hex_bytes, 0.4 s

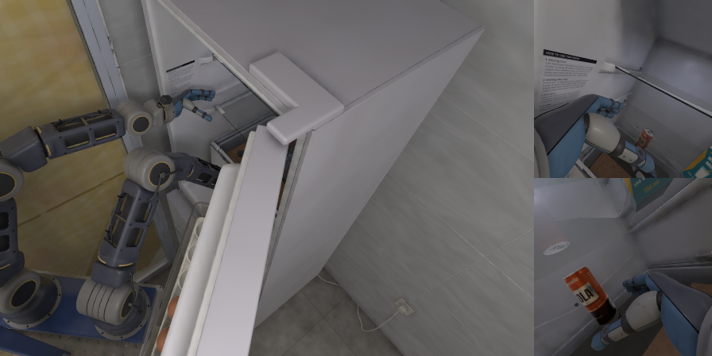R 134 985 779, 32 14 94, 95 -3 -31, 81, tips 13 -10 103, 18 89 104, 3 90 105, -11 90 102. L -92 720 731, 96 29 1, 1 0 -100, 81, tips 13 10 103, 18 -89 104, 3 -89 105, -11 -90 102. Camera 1230, 8 82 56, 99 -10 0

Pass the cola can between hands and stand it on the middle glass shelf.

7C78CF8737B185E86D0008008008008008008008008008008008008007DE7D6844809824811000800800800800800800800800800800800800
